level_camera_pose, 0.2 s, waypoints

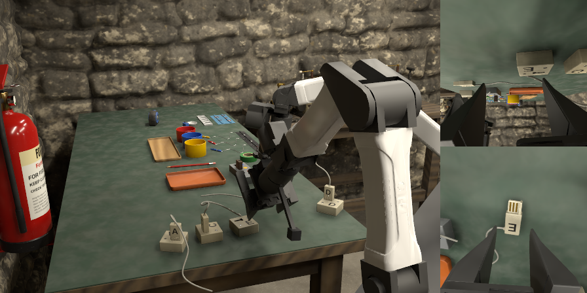R 176 483 1171, -12 99 7, 33 11 -94, 44. L 92 476 939, -25 69 68, -93 3 -37, 75. Camera 1357, -1 31 95, 100 3 0
R544621543488599507533511406044 L523619485475569568407503463075

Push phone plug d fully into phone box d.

L555618504524568570405503530075
